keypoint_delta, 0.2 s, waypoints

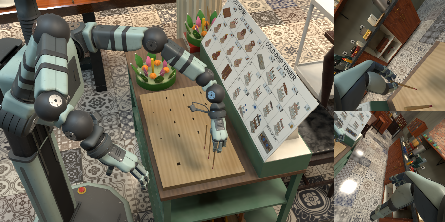R -116 776 588, 0 100 0, 97 0 -24, 81, tips 13 -10 103, 18 89 104, 3 90 105, -11 90 102. L 160 1058 931, 0 100 0, -16 0 99, 9, tips 13 -28 105, 20 -49 106, 5 -51 105, -8 -34 55. Base. Camera 1214, -1 68 73, 100 2 0

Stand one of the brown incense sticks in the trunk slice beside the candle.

R500500500500500500500500500 L500500500501500491498500509t500495500i500507500m500505500r500500500 B500500500
